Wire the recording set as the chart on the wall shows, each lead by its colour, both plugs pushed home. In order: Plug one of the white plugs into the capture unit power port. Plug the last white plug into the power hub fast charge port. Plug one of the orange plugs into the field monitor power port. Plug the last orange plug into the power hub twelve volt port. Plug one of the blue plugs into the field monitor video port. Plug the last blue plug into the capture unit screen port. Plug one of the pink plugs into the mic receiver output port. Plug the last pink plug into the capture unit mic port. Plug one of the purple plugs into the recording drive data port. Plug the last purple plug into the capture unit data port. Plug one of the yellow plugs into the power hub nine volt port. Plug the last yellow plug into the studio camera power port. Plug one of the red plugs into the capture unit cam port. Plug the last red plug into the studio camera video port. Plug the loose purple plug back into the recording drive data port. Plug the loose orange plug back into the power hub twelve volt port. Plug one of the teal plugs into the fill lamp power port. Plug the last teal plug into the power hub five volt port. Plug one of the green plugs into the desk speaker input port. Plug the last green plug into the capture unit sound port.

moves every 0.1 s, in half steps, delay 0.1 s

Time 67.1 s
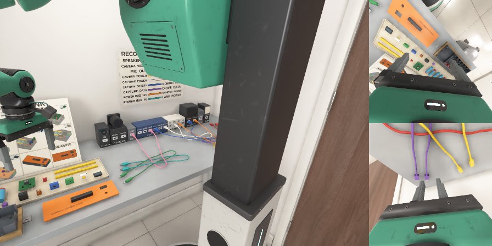C522 R597621527547587516467500595030e583567425 L397587378500600500463500407110e389510288

R555502503500522500500
R530500501500512500500
hold
R502498499
hold
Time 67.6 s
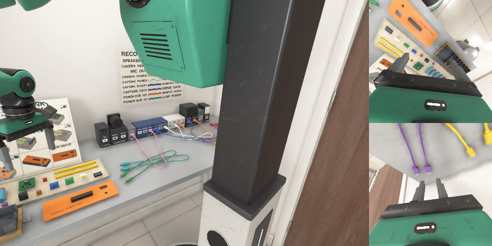C522 R606622528548587510480500598030e583567430 L397587378500600500463500407110e389510288

R502502499
R502522499
R502542496
R502550496
R503550497
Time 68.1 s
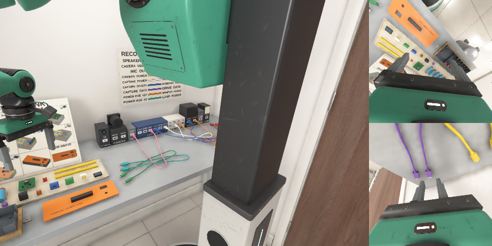C522 R606628528548587510480500598030e583568430 L397587378500600500463500407110e389510288

R502540499
R502528499
R500514500
hold
R502506499500500500470
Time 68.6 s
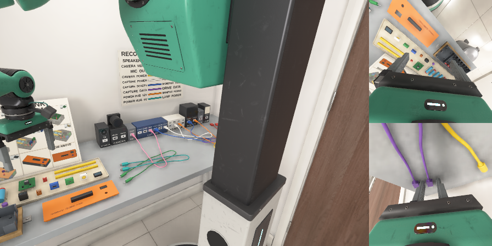C522 R607635528549587510480500598030e581568431 L396587378500600500463500407110e389510288

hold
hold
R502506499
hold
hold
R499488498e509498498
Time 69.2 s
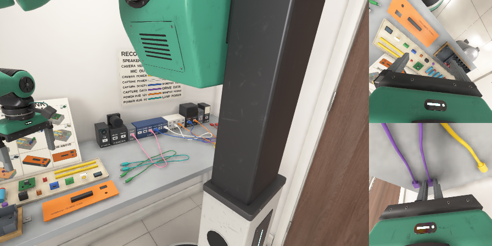C522 R606635528549587510480499598015e581568431 L397587378500600500463500407110e389510288

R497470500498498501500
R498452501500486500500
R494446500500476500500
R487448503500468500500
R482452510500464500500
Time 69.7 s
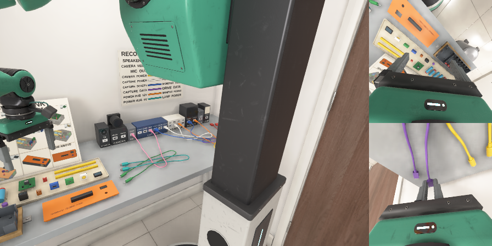C522 R605625528547587516468500595016e585567427 L397587378500600500463500407110e389510288

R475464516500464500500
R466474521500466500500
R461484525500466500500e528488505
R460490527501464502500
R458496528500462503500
